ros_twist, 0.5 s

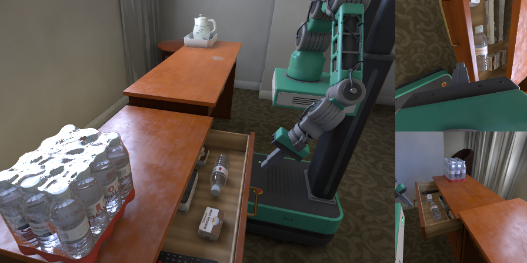R 188 451 682, 50 -6 -86, 87 2 50, 0. Camera 267 1168 1228, 19 -83 -52, -97 -24 3

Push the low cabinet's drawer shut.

twist: {linear: {x: 0.075, y: 0.003, z: -0.104}, angular: {x: 0.09, y: -0.22, z: 0.03}}
gripper: {position: 0.000}
